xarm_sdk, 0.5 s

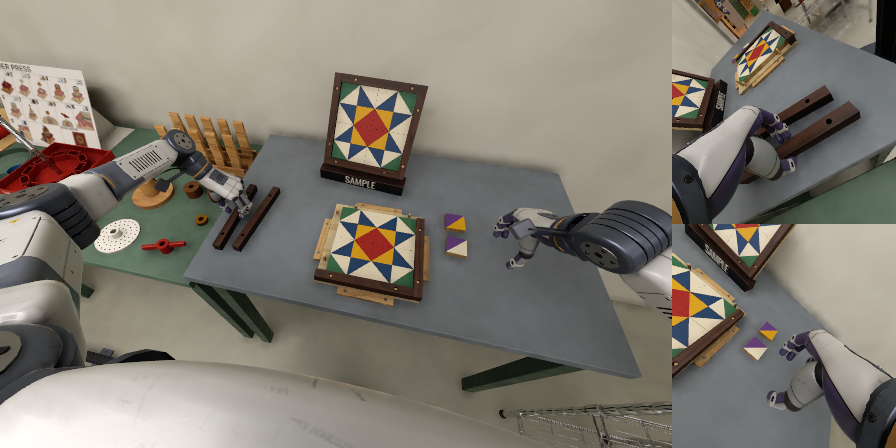R 481 -271 962, -1 0 -100, 100 9 -1, 60, tips 15 9 124, 24 85 125, 6 85 126, -10 40 66, -21 39 60. L 544 415 828, 0 0 -100, 3 100 0, 29, tips 15 -25 125, 24 -69 125, 6 -70 125, -10 -40 66, -21 -39 59. Base. Head 12 53. Camera 122 16 1432, 58 13 -80, 21 -98 0
right.set_servo_cartesian([480.8, -270.5, 962.0, -179.7, -0.1, 95.2])
right.set_gripper_position(534)
right.move_thumb(15.1, 9.4, 124.2)
right.move_index(23.9, 84.7, 125.4)
right.move_middle(6.3, 84.7, 125.7)
right.move_ring(-10.0, 40.2, 66.0)
right.move_little(-21.2, 38.9, 59.6)
left.set_servo_cartesian([544.1, 415.2, 827.9, 180.0, -0.1, 178.2])
left.set_gripper_position(258)
left.move_thumb(14.9, -25.3, 124.5)
left.move_index(23.6, -69.3, 125.3)
left.move_middle(6.2, -69.6, 125.0)
left.move_ring(-9.7, -40.1, 65.9)
left.move_little(-20.9, -38.8, 59.5)
base.move(0.0, 0.0, 0.0)
head.move(12.4, 53.3)

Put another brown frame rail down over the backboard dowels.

right.set_gripper_position(531)
right.move_thumb(15.0, 9.6, 124.2)
right.move_index(23.9, 85.2, 125.3)
right.move_middle(6.2, 85.4, 125.7)
right.move_ring(-10.0, 40.3, 66.0)
right.move_little(-21.0, 38.8, 59.6)
left.set_servo_cartesian([544.2, 415.2, 825.8, 179.9, -0.1, 178.3])
left.set_gripper_position(45)
left.move_thumb(15.0, -31.3, 124.3)
left.move_index(23.8, -63.5, 124.7)
left.move_middle(6.1, -62.5, 125.0)
left.move_ring(-9.8, -40.2, 65.9)
left.move_little(-20.7, -38.7, 59.5)
base.move(0.0, -0.2, 0.0)
